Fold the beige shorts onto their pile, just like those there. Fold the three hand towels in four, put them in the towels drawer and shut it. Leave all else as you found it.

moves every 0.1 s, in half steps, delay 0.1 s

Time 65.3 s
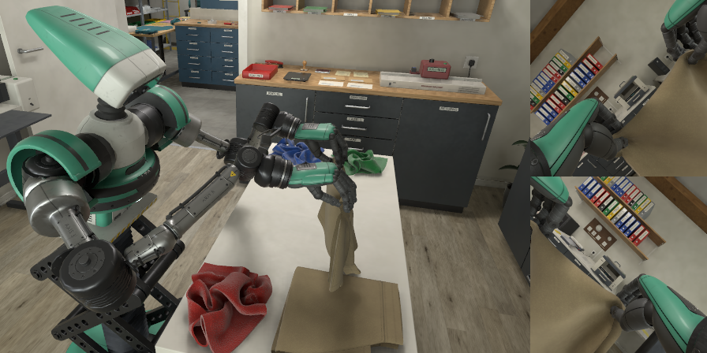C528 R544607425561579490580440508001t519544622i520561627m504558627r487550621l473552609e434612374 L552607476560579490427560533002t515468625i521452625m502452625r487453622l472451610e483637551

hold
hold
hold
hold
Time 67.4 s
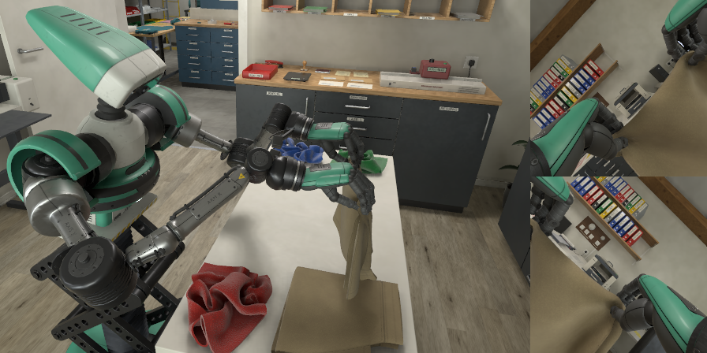C528 R552601413565575486576436507001t519544622i520561627m504558627r487550621l473552609e435610374 L561601464564576486431564533002t515468625i521452625m502452625r487453622l472451610e487633540

R523494469498504497500 L527494468
R524496468498504494500 L529494467497502495500
R528496463497502492500 L531496463497502492500
R531498459498502494500 L533500460500502493500
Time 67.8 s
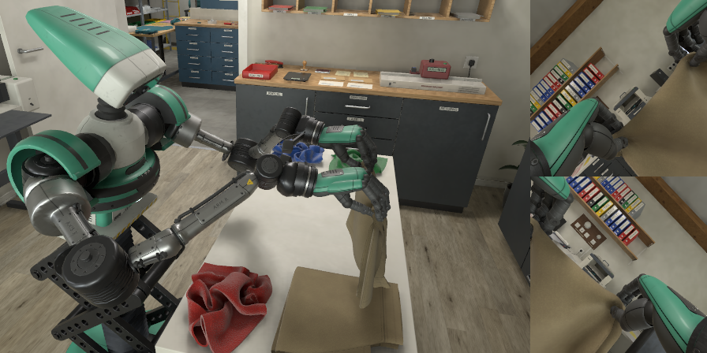C528 R557601406566573483574433506001t519544622i520561627m504558627r487550621l473552609e436610375 L568600457566573483434567533002t515468625i521452625m502452625r487453622l472451610e488631534

R534500457500502493500e508494505 L538500456500502493500
R537500455500500493500 L542500454499502491500
R539500453499500491500 L545500452
R541502452 L545500452500500493500
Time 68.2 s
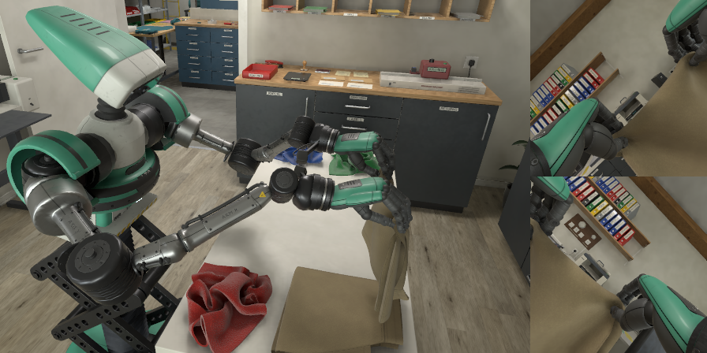C528 R566601396570570483571430506001t519544622i520561627m504558627r487550621l473552609e438609377 L577601447570570483438571534002t515468625i521452625m502452625r487453622l472451610e489627525

R540502455498502494500 L544500453499502491500
R538502456499502491500 L541502457499502491500
R534502461499502491500 L539502461499502491500
R531502466500502493500 L535502466
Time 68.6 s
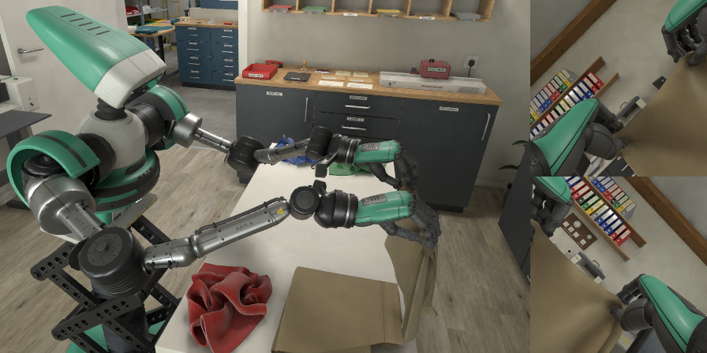C528 R575602386573566482568427505001t519544622i520561627m504558627r487550621l473552609e442608380 L587602437573566482442574535002t515468625i521452625m502452625r487453622l472451610e489620516

R525502472500500493500 L528504473498500494500
R520504480497500492500 L522504479499500491500
R513506487498502494500 L516506488500502493500
R508510495 L508508495500502496500
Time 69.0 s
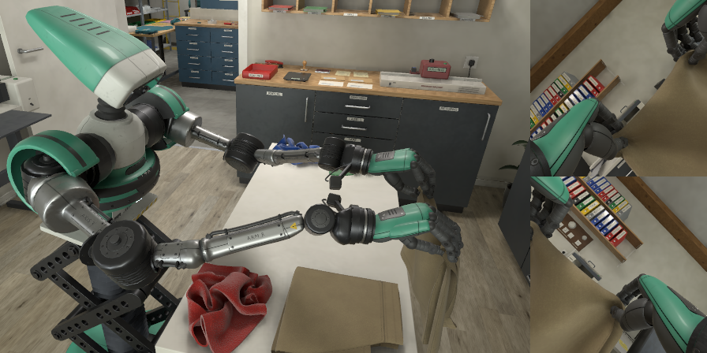C528 R580603381576562481564424506001t519544622i520561627m504558627r487550621l473552609e445608384 L593603431576563481446576535002t515468625i521452625m502452625r487453622l472451610e489616510

R506516498 L506516501m503510495
R504524500499500498500 L503524501
R503528501 L502528499
R500526500 L502528499e499508503
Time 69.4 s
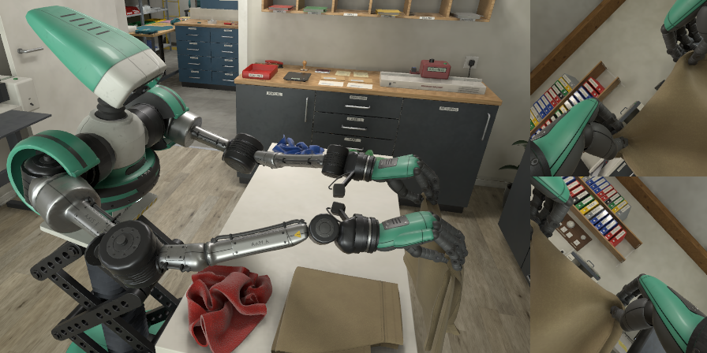C528 R582607380576562480564423505001t519544622i520561627m504558627r487550621l473552609e446611385 L594607431576562481447577535002t515468625i521452625m503452626r487453622l472451610e488618509

R499522498 L500522500e500506504
R500516500 L499516503
R498512501 L498512501
R498508501 L499506503
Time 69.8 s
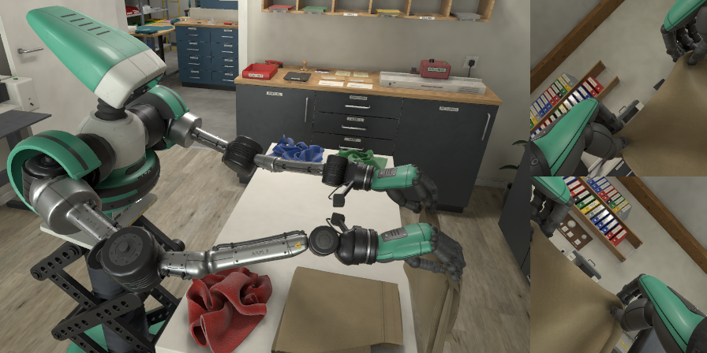C528 R582612380576562480564423505001t519544622i520561627m504558627r487550621l473552609e446613386 L595612431576562481447577535002t515468625i521452625m503452626r487453622l472451610e488619510

L498502501
L498498501
hold
hold
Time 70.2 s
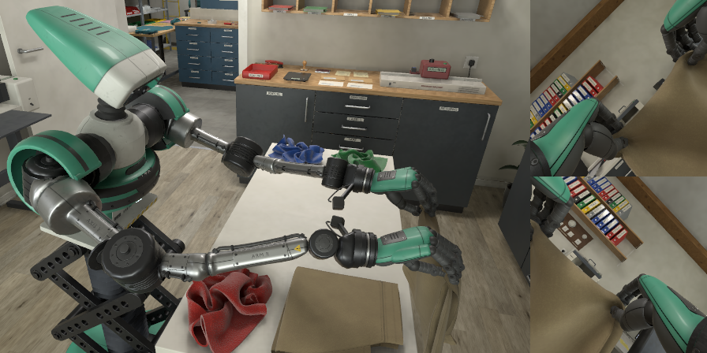C528 R582613380576562480564423505001t519544622i520561627m504558627r487550621l473552609e446614386 L595613431576562481447577535002t515468625i521452625m503452626r487453622l472451610e488620510

hold
hold
R497496499 L498496501
R497494499
L498496501
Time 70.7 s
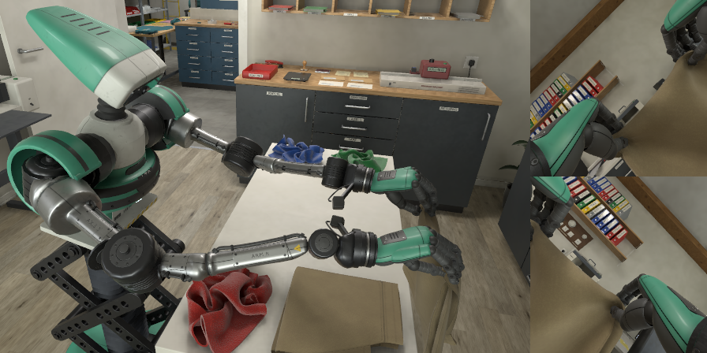C528 R582613380576562480564423505001t519544622i520561627m504558627r487550621l473552609e446614386 L595613431576562481447577535002t515468625i521452625m503452626r487453622l472451610e488619510

hold
R498498501
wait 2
R497498499 L497498502
R496498500 L494498502
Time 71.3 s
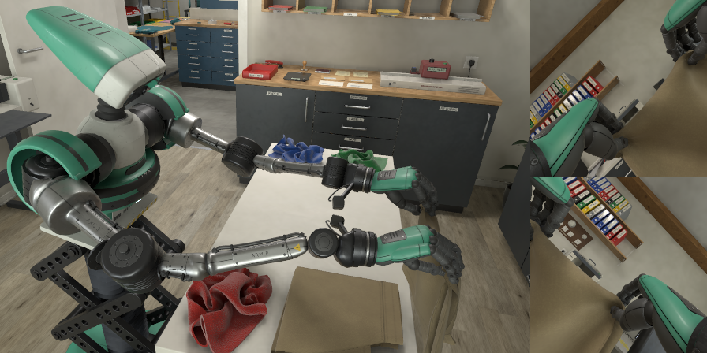C528 R582613380576562480564423505001t519544622i520561627m504558627r487550621l473552609e446614386 L595613431576562481447577535002t515468625i521452625m503452626r487453622l472451610e488620510

R492500503 L492500503
R489502502 L491500504
R486504504 L486504504
R483504504501500502500 L483506504501500502500
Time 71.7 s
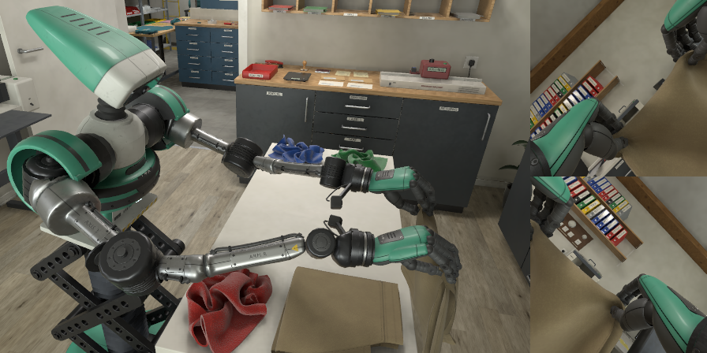C528 R580613381576562480564423505001t519544622i520561627m504558627r487550621l473552609e444616384 L593613431576562481447577535002t515468625i521452625m503452626r487453622l472451610e488622512

R482506505 L482506505
R477508505501500502500 L477508505
R474512507 L474514507499500503500
R472514508 L472514508
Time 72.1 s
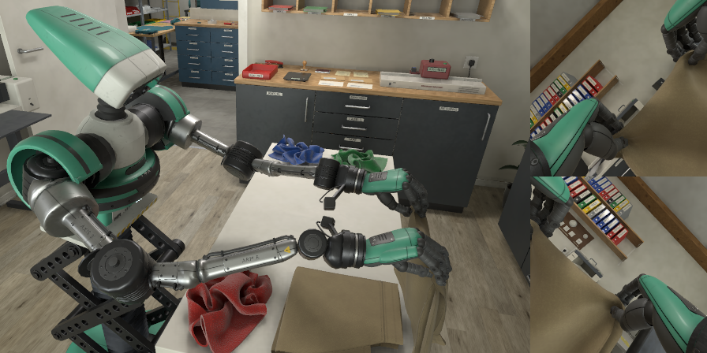C528 R576615382575563481565424505001t519544622i520561627m504558627r487550621l473552609e440619382 L589616432576562481446576535002t515468625i521452625m503452626r487453622l472451610e487627515

R469516508499500503500e474512481 L470514509501500502500
R469516508 L469516508501500502500
R469516508501500502500 L467516507501500502500
R469520508502500503500 L468520509502500503500
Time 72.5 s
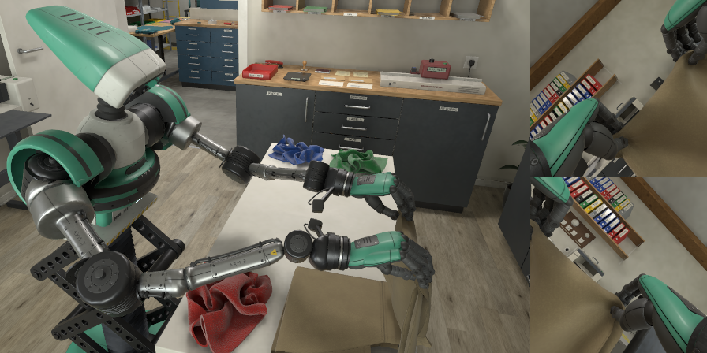C528 R570619383575564481566425505001t519544622i520561627m504558627r487550621l473552609e435623378 L583619434575564481445575536002t515468625i521452625m503452626r487453622l472451610e485632519

R469522508500500504500 L470520509500500504500
R468524509500500504500 L469524508500500504500
R465526508500500504500 L468526509500500504500
R465526508500500504500 L466528510502500506500e492522522
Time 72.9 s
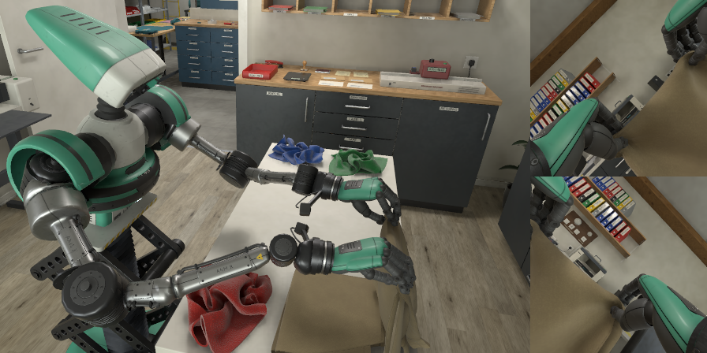C528 R563625385573566481568427504001t519544622i520561627m504558627r487550621l473552609e429626375 L576625436573566481443573536002t515468625i521452625m503452626r487453622l472451610e483638522

R467530507502500506500 L465530508
R468532509 L466532510502500503500
R468532509502500503500 L466530510502500506500
R466532510500500504500 L466532510502500506500
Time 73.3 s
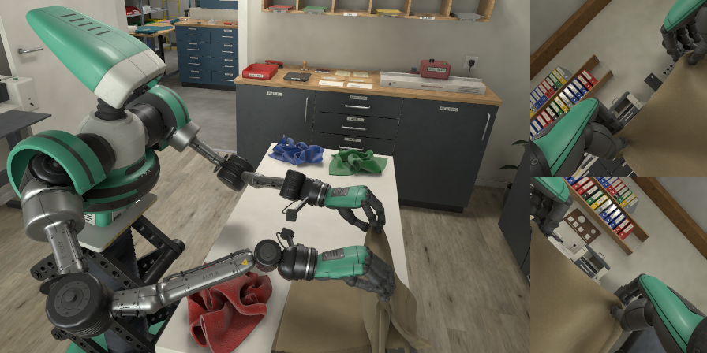C528 R556631387570569482570429503001t519544622i520561627m504558627r487550621l473552609e423630373 L568631438570569482440571537002t515468625i521452625m503452626r487453622l472451610e480643527

R465532508502500506500 L465532508500500504500e491514523
R465532508502500506500 L465532508500500504500e492512524
R467532507500500504500 L466532510502500506500e489516519
R468532509500500504500 L468532509e486518516
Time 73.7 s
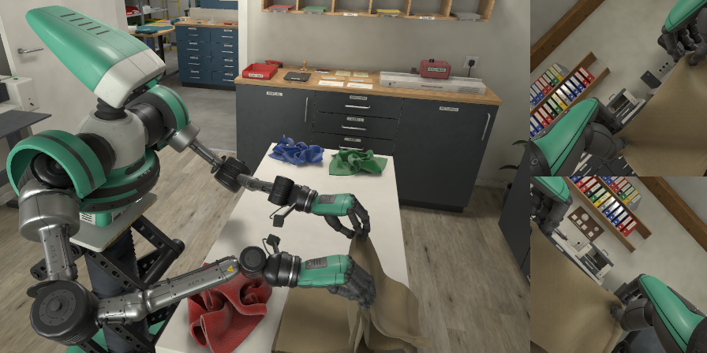C528 R548639389568572482573432503001t519544622i520561627m504558627r487550621l473552609e416632371 L561639440568571483437569537002t515468625i521452625m503452626r487453622l472451610e477647531

R468530509502500506500 L468530509503500505500
R468528509502500506500 L468528509502500506500
R465530508502500506500e474498488 L466528510502500506500
R465528508502500506500 L466528510503500508500
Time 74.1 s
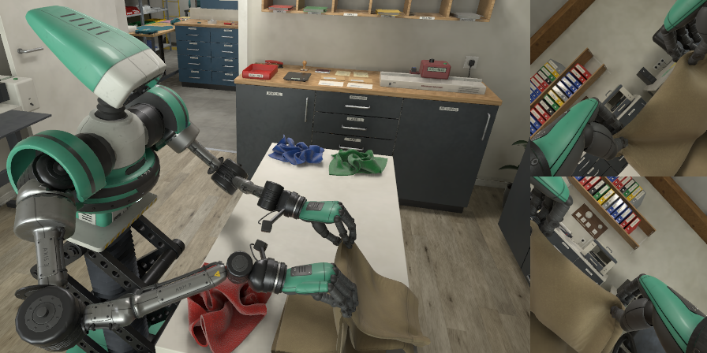C528 R541646391565574483576435502001t519544622i520561627m504558627r487550621l473552609e410633370 L554646441565574483435565538002t515468625i521452625m503452626r487453622l472451610e474651535

R467528507502500506500 L468528509503500508500
R468528509502500506500 L468528509502500506500
R468528509502500506500 L468528509502500506500
R468528509503500508500 L468528509502500506500
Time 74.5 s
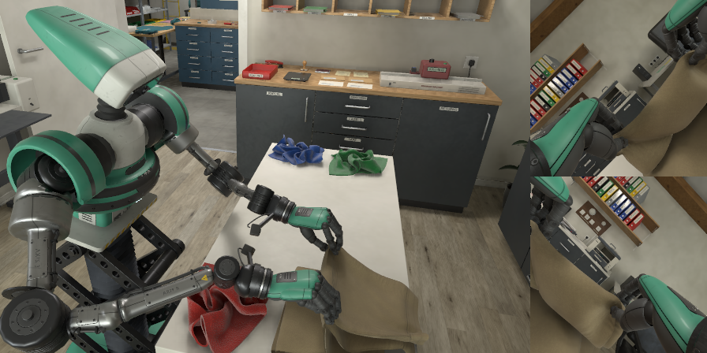C528 R534652393561577484579438501001t519544622i520561627m504558627r487550621l473552609e405634368 L547652443561578484432562539001t515468625i521452625m503452626r487453622l472451610e470654537

R468528506503500508500 L467528507503500508500
R469528508502500506500 L467528507503500508500
R469528508502500506500 L469526508502500506500
R469526508502500506500 L472526508502500506500
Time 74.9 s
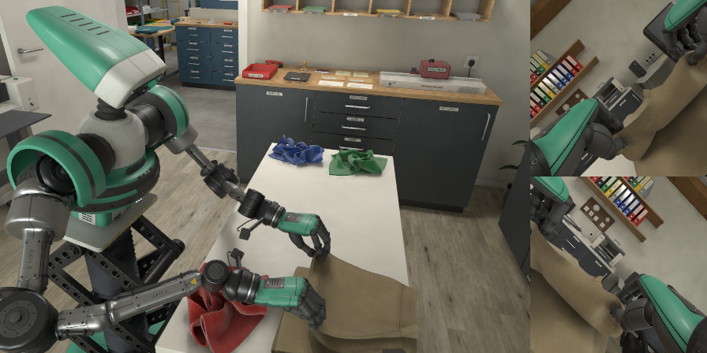C528 R527658394557581485581442500001t519544622i520561627m504558627r487550621l473552609e400634367 L539659445557581486429558540001t515468625i521452625m503452625r487453622l472451610e467657540

R474524507502500506500 L472524508503500508500
R475524506501500509500 L474522507503500508500e490504511
R477520505501500509500 L477520505502500506500e492502510
R480518506502500506500 L480518506502500506500e493504507
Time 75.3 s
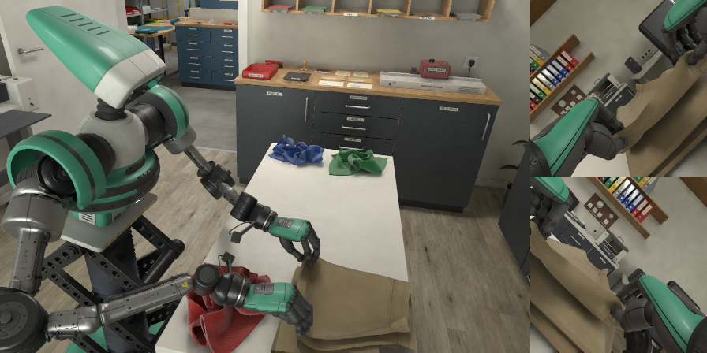C528 R521664396553584486584447500001t519543622i520561627m504558627r487550621l473552609e397633367 L534664446553584487426554541001t515468625i521452625m503452625r487453622l472451610e464658542

R483518504502500506500 L483516506502500506500t504464484e494506506
R488514503 L486512504502500506500
R491508504502500503500 L489510502500500504500
R492506503502500503500l500499500 L492506503
